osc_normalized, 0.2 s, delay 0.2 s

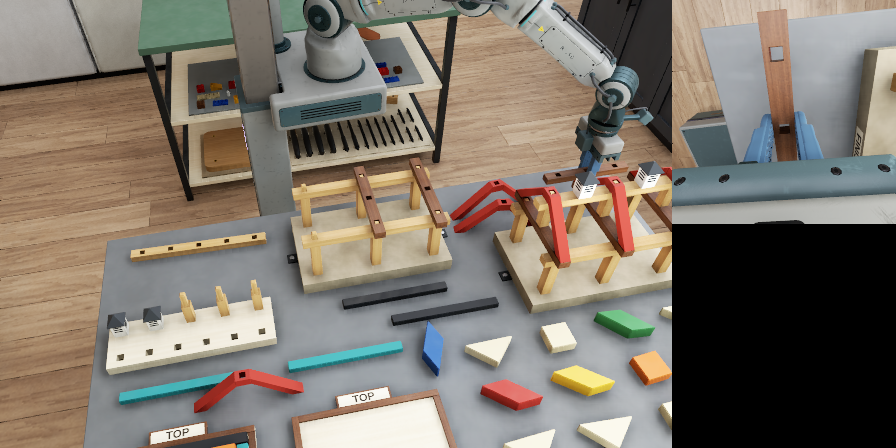R 551 -476 918, 1 0 -100, -4 -100 0, 21. Base. Camera -213 -1327 1816, 13 68 -73, 97 -23 -4

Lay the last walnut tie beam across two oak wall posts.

[-0.211, 0.004, 0.207, -0.005, -0.009, -0.314, 1.00, 0.000, 0.000, 0.000]
